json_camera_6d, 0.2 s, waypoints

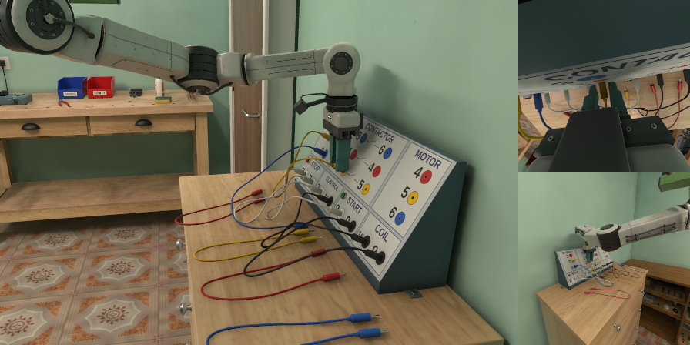R 181 -21 1003, 3 94 34, 20 33 -92, 24. Base. Camera 451, 1 -94 -33
{"arm": {"position": [0.181, -0.021, 1.003], "rotation": [0.979, -0.098, 0.176, 0.199, 0.325, -0.924], "gripper": 0.024}, "base": [0.000, 0.000, 0.000]}

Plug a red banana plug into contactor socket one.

{"arm": {"position": [0.180, -0.031, 0.999], "rotation": [0.979, -0.098, 0.176, 0.199, 0.325, -0.925], "gripper": 0.024}, "base": [0.000, 0.000, 0.000]}
